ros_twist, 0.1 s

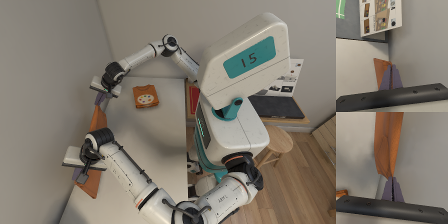R 654 -211 1078, 56 -13 -82, 82 0 57, 3. L 653 169 1080, 57 7 -82, 82 0 57, 5. Base. Camera 344 383 1675, -7 -64 -77, -100 9 1

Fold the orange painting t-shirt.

right_twist: {linear: {x: -0.059, y: -0.001, z: -0.063}, angular: {x: 0.00, y: 0.04, z: 0.00}}
right_gripper: {position: 0.001}
left_twist: {linear: {x: -0.066, y: 0.001, z: -0.068}, angular: {x: 0.01, y: 0.05, z: 0.00}}
left_gripper: {position: 0.007}
cmd_vel: {linear: {x: 0.000, y: 0.000}, angular: {z: 0.00}}
